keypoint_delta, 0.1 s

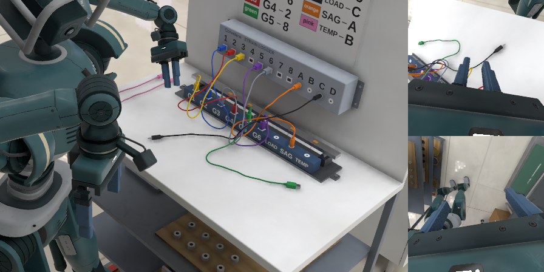R -115 679 763, 0 100 0, -24 0 -97, 110. L -20 922 1626, 17 75 -64, -77 51 39, 25. Base. Camera 1090, 5 56 82, 100 -8 0

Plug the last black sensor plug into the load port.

R500500500 L520515475442504517439516500 B500500500
